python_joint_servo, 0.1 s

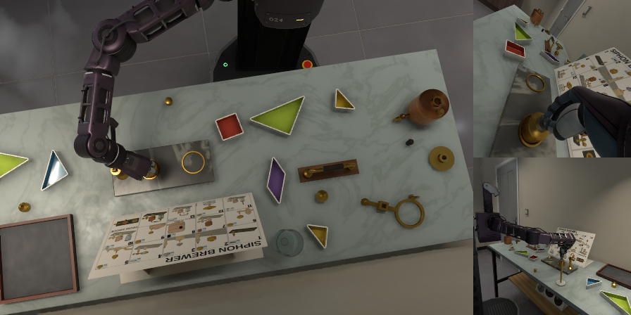R joints 70 66 -74 62 121 -76 -81, 493 -392 87, 0 0 -100, 35 93 0, 0, tips 14 36 101, 19 46 103, 4 46 102, -8 33 55, -18 33 49. Torso joints 629. Base. Camera 677 -134 1266, -18 0 -98, -1 100 0
arm.servo_j([1.219, 1.154, -1.292, 1.078, 2.111, -1.323, -1.417])
arm.gripper.move(0.000)
arm.move_thumb(0.014, 0.036, 0.101)
arm.move_index(0.019, 0.046, 0.103)
arm.move_middle(0.004, 0.046, 0.102)
arm.move_ring(-0.008, 0.033, 0.055)
arm.move_little(-0.018, 0.033, 0.049)
torso.move(0.629)
base.move(0.000, 0.000, 0.000)

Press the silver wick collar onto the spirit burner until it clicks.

arm.servo_j([1.202, 1.143, -1.292, 1.060, 2.114, -1.312, -1.434])
arm.gripper.move(0.014)
arm.move_thumb(0.012, 0.024, 0.104)
arm.move_index(0.020, 0.053, 0.105)
arm.move_middle(0.005, 0.052, 0.106)
arm.move_ring(-0.008, 0.033, 0.056)
arm.move_little(-0.018, 0.033, 0.050)
